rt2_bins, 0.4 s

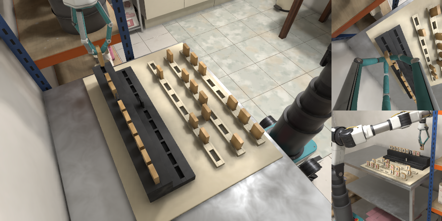R 709 -365 1036, 7 2 -100, -51 86 -2, 6, tips 0 -7 197, 14 8 199, -5 0 196. Base. Camera 749 209 1457, -23 -53 -81, -89 46 -5

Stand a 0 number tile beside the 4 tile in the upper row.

0 128 127 100 128 128 128 255 128 128 128 128 128 128 128 128 128 128 128 128
